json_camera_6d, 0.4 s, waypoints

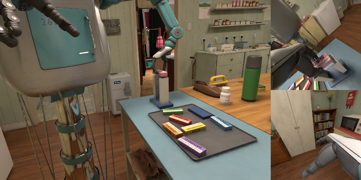R -141 -94 277, 69 72 -5, -38 31 -88, 96, tips 15 -12 123, 21 106 124, 4 106 125. L 143 -113 1001, 9 95 31, 94 -19 30, 31, tips 15 -24 124, 21 -70 125, 4 -71 125. Base. Camera 416, -7 -95 -30
{"right": {"position": [-0.141, -0.094, 0.277], "rotation": [0.614, -0.626, -0.482, -0.375, 0.305, -0.875], "gripper": 0.096, "thumb": [0.015, -0.012, 0.123], "index": [0.021, 0.106, 0.124], "middle": [0.004, 0.106, 0.125]}, "left": {"position": [0.143, -0.113, 1.001], "rotation": [-0.340, -0.260, 0.904, 0.936, -0.187, 0.299], "gripper": 0.031, "thumb": [0.015, -0.024, 0.124], "index": [0.021, -0.070, 0.125], "middle": [0.004, -0.071, 0.125]}, "base": [0.000, 0.000, 0.000]}

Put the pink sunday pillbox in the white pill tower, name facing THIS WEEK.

{"right": {"position": [-0.140, -0.094, 0.276], "rotation": [0.614, -0.626, -0.482, -0.376, 0.305, -0.875], "gripper": 0.096, "thumb": [0.015, -0.012, 0.123], "index": [0.021, 0.106, 0.124], "middle": [0.004, 0.106, 0.125]}, "left": {"position": [0.150, -0.013, 1.038], "rotation": [-0.321, -0.276, 0.906, 0.943, -0.186, 0.277], "gripper": 0.018, "thumb": [0.016, -0.038, 0.121], "index": [0.021, -0.061, 0.123], "middle": [0.004, -0.068, 0.124]}, "base": [0.000, 0.000, 0.000]}
